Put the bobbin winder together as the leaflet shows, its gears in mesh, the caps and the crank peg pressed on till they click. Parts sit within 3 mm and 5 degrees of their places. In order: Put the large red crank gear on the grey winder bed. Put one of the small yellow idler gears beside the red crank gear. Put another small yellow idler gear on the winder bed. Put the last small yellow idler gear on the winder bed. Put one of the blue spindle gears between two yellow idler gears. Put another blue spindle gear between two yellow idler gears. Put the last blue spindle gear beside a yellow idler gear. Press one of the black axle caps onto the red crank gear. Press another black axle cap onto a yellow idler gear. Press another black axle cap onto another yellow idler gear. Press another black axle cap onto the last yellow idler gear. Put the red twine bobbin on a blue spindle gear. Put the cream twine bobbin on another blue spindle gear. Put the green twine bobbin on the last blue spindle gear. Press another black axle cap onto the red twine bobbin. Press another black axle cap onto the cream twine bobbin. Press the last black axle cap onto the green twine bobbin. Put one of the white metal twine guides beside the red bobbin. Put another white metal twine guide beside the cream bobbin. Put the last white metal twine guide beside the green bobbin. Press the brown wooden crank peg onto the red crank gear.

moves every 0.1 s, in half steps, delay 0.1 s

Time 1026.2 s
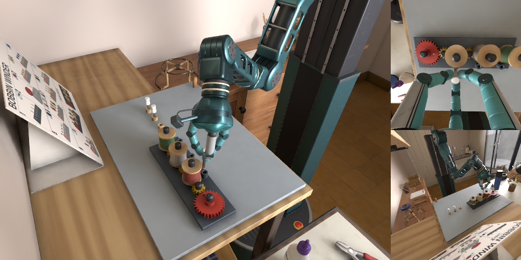C541 R508630376491599493498507600009t500486652i511506652m489506651e551609437

hold
hold
hold
R499502502506500492500
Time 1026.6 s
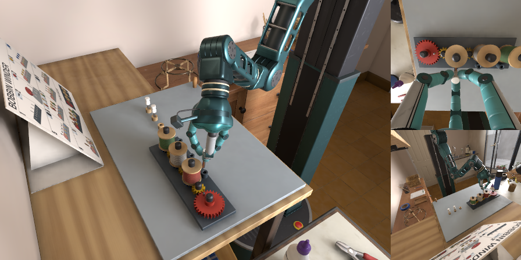C541 R507630375491599493498507600009t500486652i511506652m489506651e551609437

R499506502512500483500
R498520499510500487500
R498532499
R500530500
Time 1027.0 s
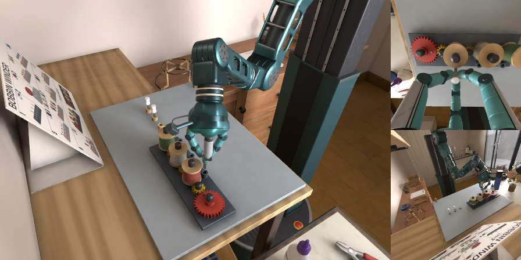C541 R507634375499600499499501600009t500486652i511506652m489506651e548608435

R502522501
R502522501
R502524501
R500518500
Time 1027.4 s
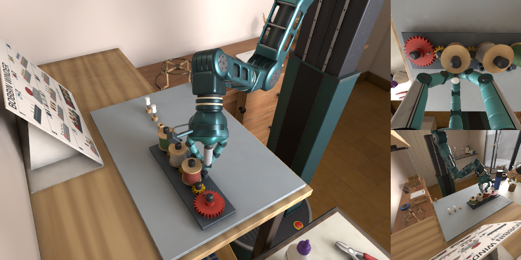C541 R508639376499600499499501600009t500486652i511506652m489506651e550609437

hold
hold
hold
Rt500503499i496497498m504497498
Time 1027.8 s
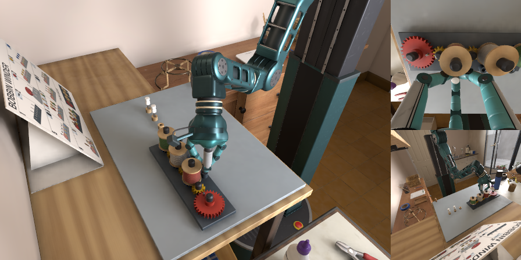C541 R508640376499600499499501600009t500486652i511506651m489506651e550609437

Rt500501500i499500500m501500500
Rt500499500i501500500m499500500
Rt500498500i501501500m499501500
Rt500498500i502501500m498501500
Rt500497500i502501500m498501500
Rt500494500i506503500m494503500
Rt500495500
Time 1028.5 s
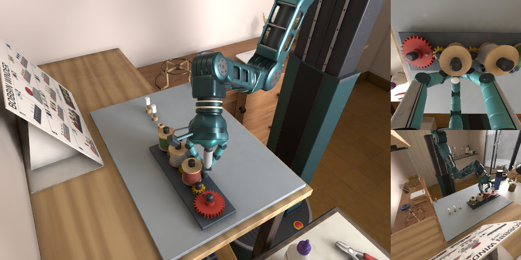C541 R508640376499600499499501600016t500482652i514508652m487508652e550609437

Rm495503500
Rm497502501
R500482500
R500452500
